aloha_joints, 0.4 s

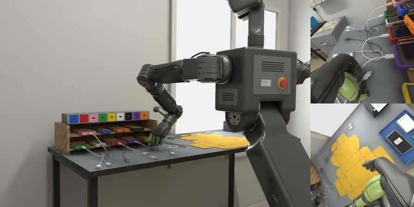R joints 122 78 -122 77 -50 75 -121, 470 -419 270, -4 91 -42, 55 -33 -77, 96, tips 15 -12 123, 21 106 124, 4 106 125, -13 107 122, -28 104 102. L joints 88 21 -124 86 -97 95 16, 463 233 14, 24 17 -96, 54 -84 -1, 12, tips 18 -27 106, 17 -66 108, 6 -43 74, -10 -40 66, -22 -39 60. Torso joints 425. Base. Camera -868 906 303, 89 -46 -5, -46 -89 1
[1.544, 0.367, -2.169, 1.508, -1.699, 1.659, 0.287, 0.13, 0.018, -0.027, 0.106, 0.017, -0.066, 0.108, 0.006, -0.043, 0.074, -0.010, -0.040, 0.066, -0.022, -0.039, 0.060, 2.135, 1.368, -2.123, 1.343, -0.875, 1.316, -2.108, 1.00, 0.015, -0.012, 0.123, 0.021, 0.106, 0.124, 0.004, 0.106, 0.125, -0.013, 0.107, 0.122, -0.028, 0.104, 0.102, 0.425, 0.000, 0.000, 0.000]

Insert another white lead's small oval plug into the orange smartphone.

[1.510, 0.360, -2.196, 1.482, -1.757, 1.618, 0.277, 0.13, 0.017, -0.027, 0.107, 0.017, -0.066, 0.108, 0.006, -0.043, 0.074, -0.010, -0.040, 0.066, -0.021, -0.039, 0.060, 2.134, 1.368, -2.123, 1.342, -0.874, 1.316, -2.109, 1.00, 0.015, -0.012, 0.123, 0.021, 0.106, 0.124, 0.004, 0.106, 0.125, -0.013, 0.107, 0.122, -0.028, 0.104, 0.102, 0.425, 0.000, 0.000, 0.000]
